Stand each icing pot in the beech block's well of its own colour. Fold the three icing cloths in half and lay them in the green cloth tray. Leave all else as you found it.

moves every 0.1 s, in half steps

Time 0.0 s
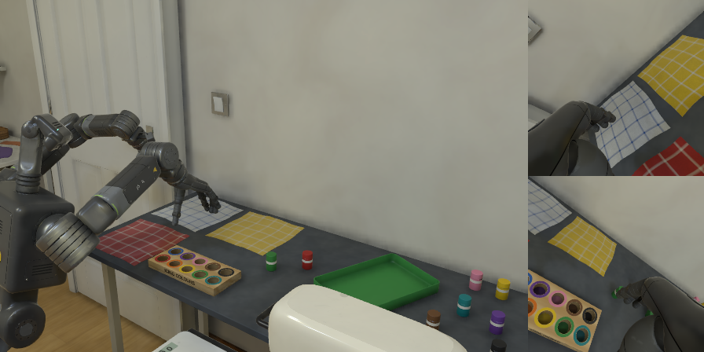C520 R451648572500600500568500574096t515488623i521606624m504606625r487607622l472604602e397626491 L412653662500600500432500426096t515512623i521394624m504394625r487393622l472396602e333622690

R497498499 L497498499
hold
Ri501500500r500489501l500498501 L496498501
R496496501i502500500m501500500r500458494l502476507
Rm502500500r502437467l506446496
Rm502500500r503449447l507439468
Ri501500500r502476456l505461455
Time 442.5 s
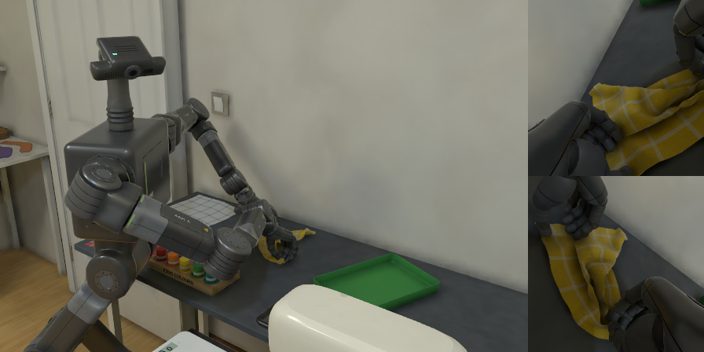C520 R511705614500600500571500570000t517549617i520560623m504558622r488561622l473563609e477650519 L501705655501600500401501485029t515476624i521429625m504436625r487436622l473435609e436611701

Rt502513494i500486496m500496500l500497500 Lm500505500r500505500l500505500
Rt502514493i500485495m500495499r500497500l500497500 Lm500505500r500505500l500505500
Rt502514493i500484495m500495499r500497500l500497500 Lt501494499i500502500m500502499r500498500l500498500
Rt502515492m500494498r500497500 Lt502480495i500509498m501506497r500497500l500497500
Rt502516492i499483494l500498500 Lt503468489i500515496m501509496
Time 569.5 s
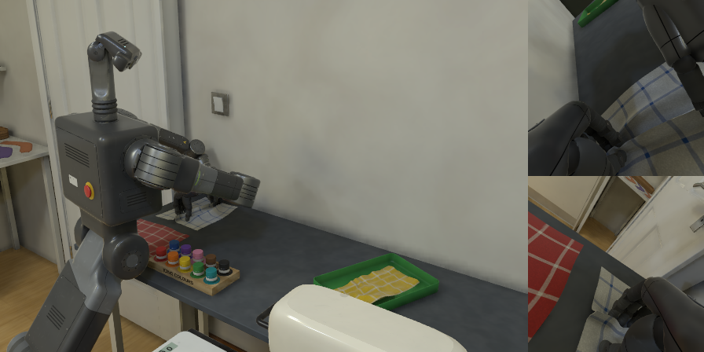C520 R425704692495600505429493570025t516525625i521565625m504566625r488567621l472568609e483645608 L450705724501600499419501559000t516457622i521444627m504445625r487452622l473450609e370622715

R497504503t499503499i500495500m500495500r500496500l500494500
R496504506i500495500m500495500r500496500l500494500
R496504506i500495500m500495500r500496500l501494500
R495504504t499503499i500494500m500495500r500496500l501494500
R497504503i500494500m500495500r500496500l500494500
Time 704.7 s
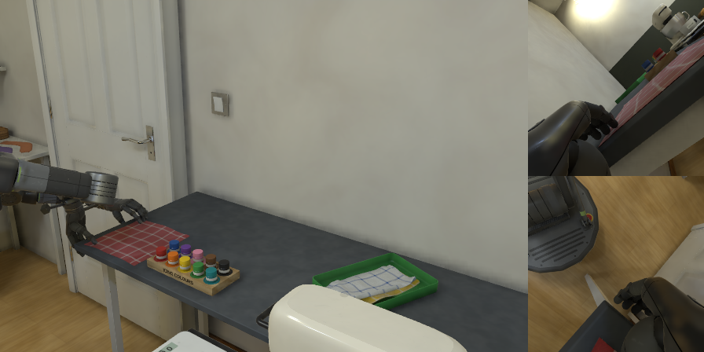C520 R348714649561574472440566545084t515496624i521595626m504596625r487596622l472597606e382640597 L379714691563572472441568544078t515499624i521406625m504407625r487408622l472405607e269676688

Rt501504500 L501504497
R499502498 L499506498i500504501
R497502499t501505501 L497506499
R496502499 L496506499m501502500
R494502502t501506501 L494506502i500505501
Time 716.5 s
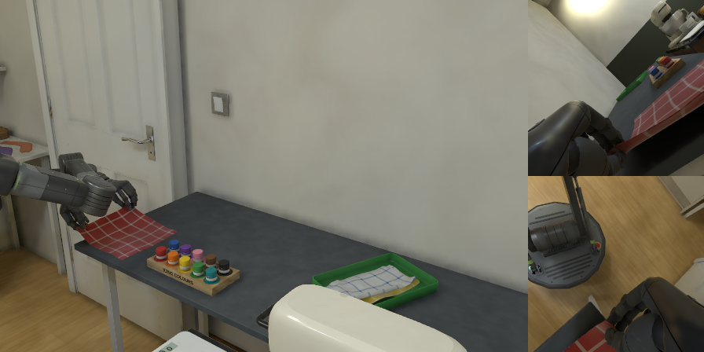C520 R343697653552581472425559530000t515541623i520554625m504554625r487551621l472553609e378645597 L374697694559577476437562546000t515458623i521444625m504445625r488449622l472447610e259669697

R504478494498494507500i500496499 L504476494505498502500
R504480494498494505500t501505499 L502480495505500502500
R504482494498496505500 L502482495504500501500
R504486494499498504500t501505498m500498499r500499500l501499500 L502484495504498501500
R502488495501498502500t501506498 L502488495
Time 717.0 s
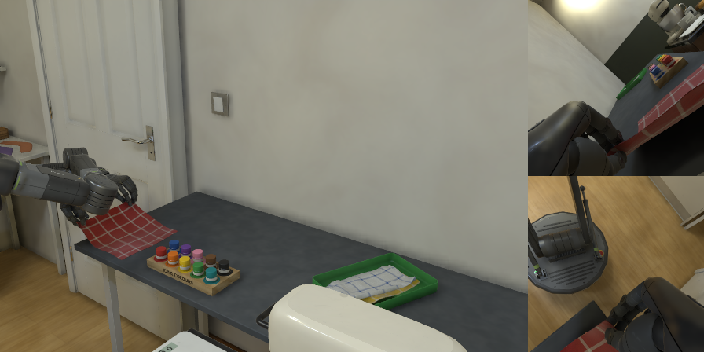C520 R344692652548583473420555524000t515542624i521554625m504554625r487550621l472552609e380644596 L375692694558580481435559548000t515458623i522445625m504445625r488450622l473447610e258666701

R501492496501498502500i500495498 L502492495
hold
R499498498
L499496498
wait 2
R501496497 L499496498503500501500
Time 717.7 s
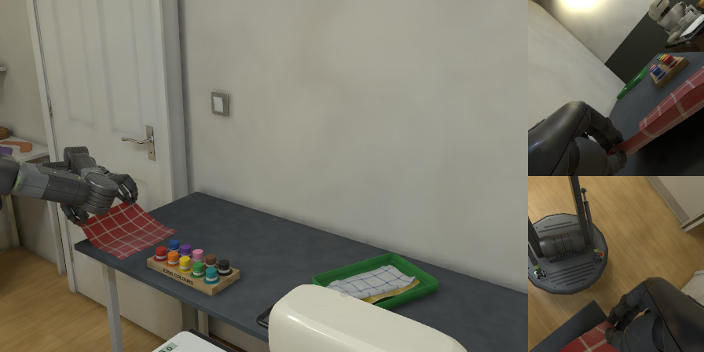C520 R345691652548584474419554524000t515542623i521554625m504554625r487549621l473551609e380643596 L375691693558580481435558548000t515458623i522445625m504445625r488450622l473447610e258666701

R502494495 L502494495
R504488494503502501500 L504488492
R507482491 L507480491503498501500
R511474490505502502500 L511474490
R517468488508504504500 L514468486504498501500
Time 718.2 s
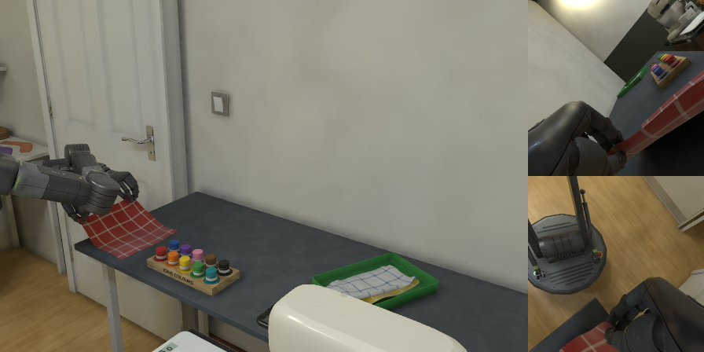C520 R346687651547585475419553526000t515542623i521554625m504554625r487549621l473551609e382642594 L377687692557581484434557549000t515458623i522445625m504445625r488450622l473447610e259664703

R519462487508506504500 L518462485505498502500
R521460488508508504500 L519458487505498502500
R522458490508506506500 L519458489507498502500
R522458490508506506500e526468478 L518458491507498502500
R521458493508506504500e529456479 L519458493505498502500
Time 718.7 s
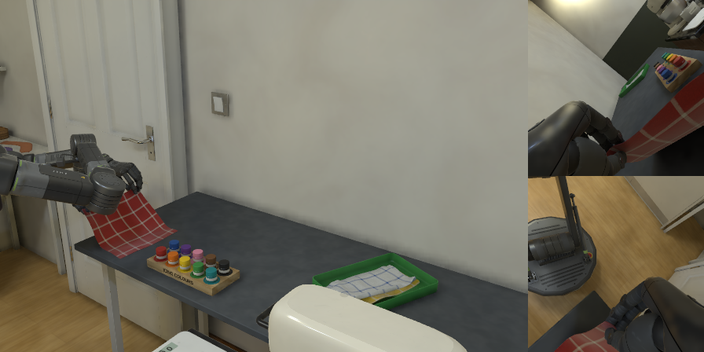C520 R352677649542588479418546535000t515542623i521554625m504554625r487549621l473551609e388638587 L382677690555582489432553551000t515458623i522445625m504445625r488450622l473447610e264659707

R520460495508506504500e522464484 L518458496505496502500
R516460498506506506500 L516460497506496500500
R515460501506506506500 L513458500506496500500
R514460504508506504500 L511458502507498502500
R515460505508506504500 L511458507507496502500i499504499
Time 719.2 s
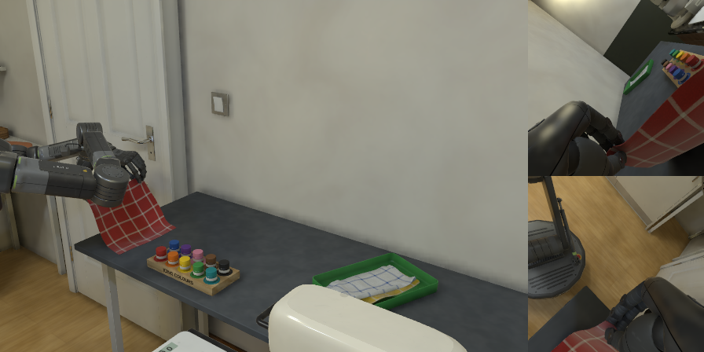C520 R356667649537591483419540542000t515542623i521554625m504554625r487549621l473551609e393631583 L386667690554584495429549551000t515458623i522445625m504445625r488450622l473447610e269654710

R517460505508504506500 L512460509505496502500
R520458508508504506500 L514458510504494501500
R520458510508504504500 L517458511506494500500
R521460512510502503500 L515460514507494502500
R524462513510502503500 L517460517507492502500
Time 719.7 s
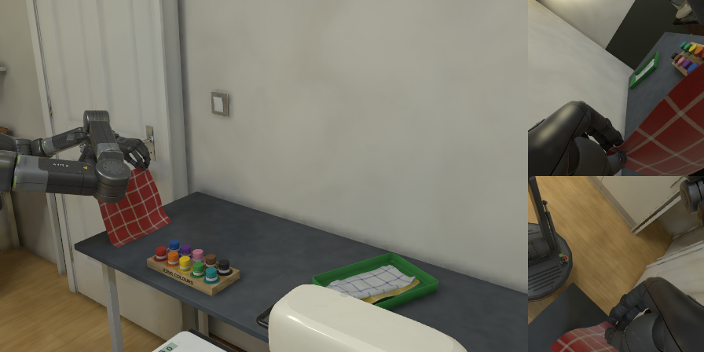C520 R361657653532594489419533548000t515542623i521554625m504554625r487549621l473551609e394627582 L390657694553585502426545550000t515458623i521445625m504445624r488450622l473447610e275649712

R524460515508502504500 L517460517504492501500
R524462515508502504500 L517462517504492501500
R522466515508502504500 L517466519504492501500
R525468517508500504500 L517468519504494501500
R523470517508500504500 L518470521504494501500
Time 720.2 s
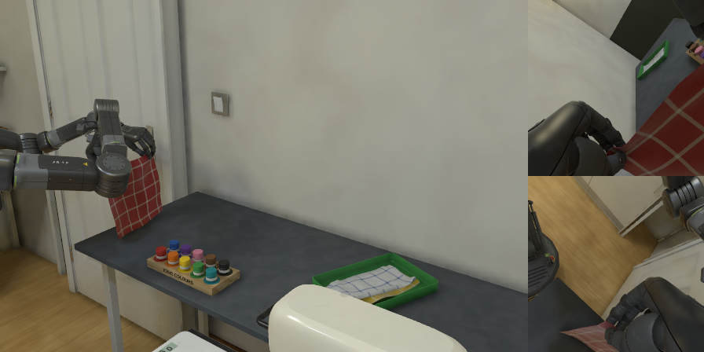C520 R368647658528596495418527551000t515542623i521554625m504554625r487549621l473551609e395623582 L395647700552585509422543546000t515458623i521445625m504445624r488450622l473447610e281644713

R523474517506500504500 L518472521505494502500
R524474519505500502500 L518474521504494501500
R524474521505500502500 L519474523504494501500
R525476523505500502500 L517476526504494501500
R525478523505500502500 L518474528504494501500
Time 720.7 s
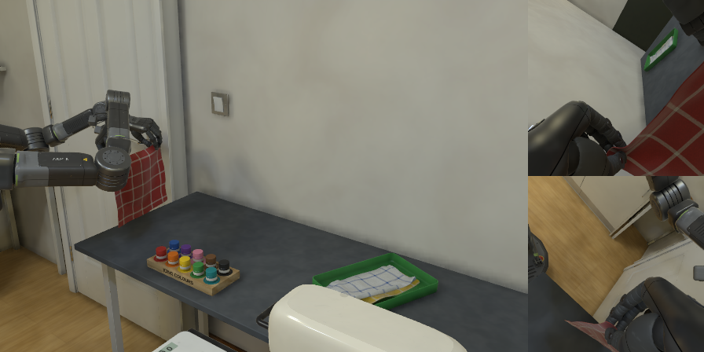C520 R375641664525597500417522552000t515542623i521554625m504554625r487549621l473551609e395620585 L400641708550585515419540544000t515458623i521445625m504445624r488450622l473447610e286639714

R525478523505500502500 L518476528504492501500
R526478525505500502500 L519476529504492501500
R526478527505500502500 L519480529504494501500
R527478529505498502500 L519480531504494501500
R527482529505498502500 L520480533504494501500
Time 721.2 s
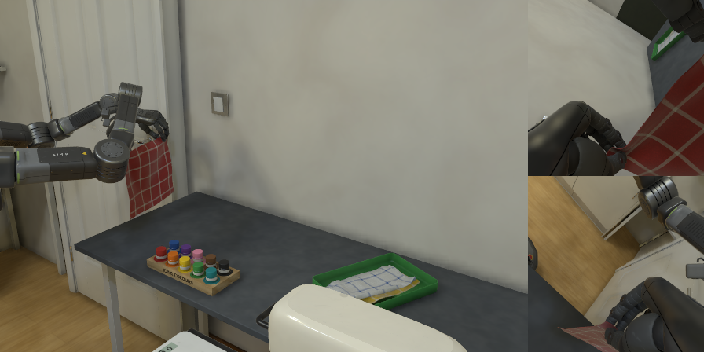C520 R382636672522597504417517552000t515542623i521554625m504554625r487549621l473551609e393615591 L406636717548585521416538540000t515458623i521445625m504445624r488450622l473447610e292634714

R527484529503498503500 L520482533503494501500
R526484527503498503500 L518484532502494499500
R524486526 L517486530502494499500
R521490522503498501500 L513490525503494501500
R517492517 L511490519
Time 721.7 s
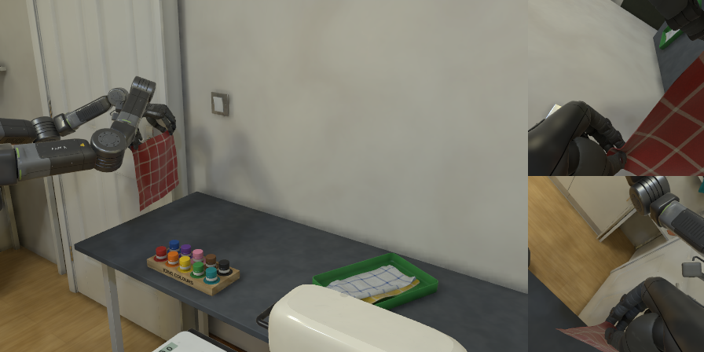C520 R389633680519598506415514551000t515542623i521554625m504554625r487549621l473551609e389610598 L410633726546585525414536536000t515458623i521445625m504446624r488450622l473447610e298629712

R510494511502498499500 L508494512502498499500
R506494504 L504494505
R502496499 L500496500502498499500
L499496498
hold
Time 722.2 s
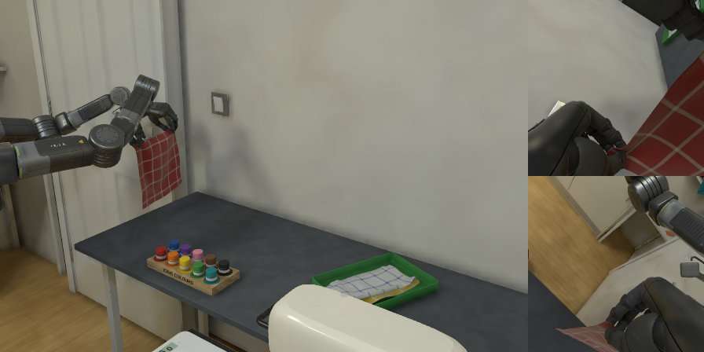C520 R390632682519598507415513551000t515542623i521554625m504554625r487549621l473551609e387608600 L412632728546585527414536535000t515458623i521445625m504446624r488450622l473447610e299628712

hold
hold
hold
hold
B504495495
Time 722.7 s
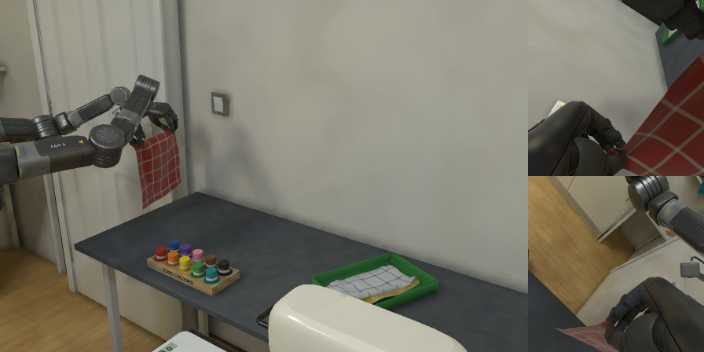C520 R390632682520598507415513551000t515542623i521554625m504554625r487549621l473551609e387608600 L412632728546585527414536535000t515458623i521445625m504446624r488450622l473447610e299628712

B510486487
B518476478
B525468470
B530460463
B533454457
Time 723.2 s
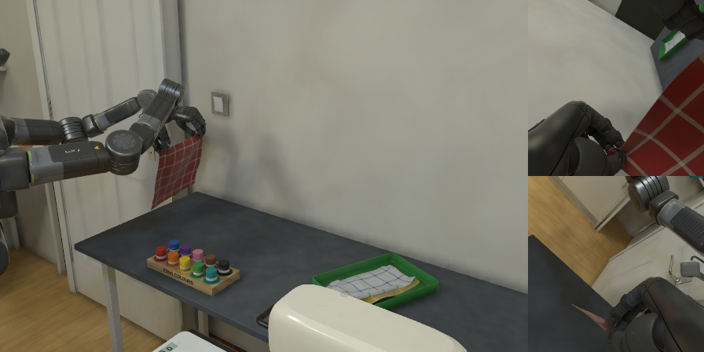C520 R419632663520598505421513560000t515542623i521554625m504554625r487549621l473551609e404609584 L445632707549585522418536544000t515458623i521445625m504446624r488450622l473447610e327628704

B536450454
L493494498500500500500 B537448452
B537447452
B535450454
B533455457
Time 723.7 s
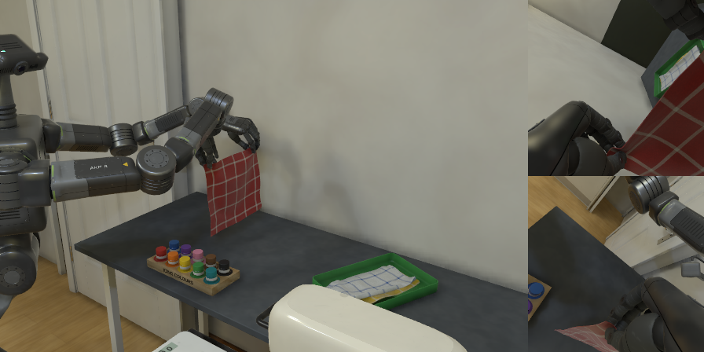C520 R460632625521598501433513573000t515542623i521554625m504554625r487549621l473551609e431608551 L494632664551585513427536558000t515458623i521445625m504446624r488450622l473447610e376628682

B529461463
B523469471
L492496503 B517477479
B510487488
B505496495
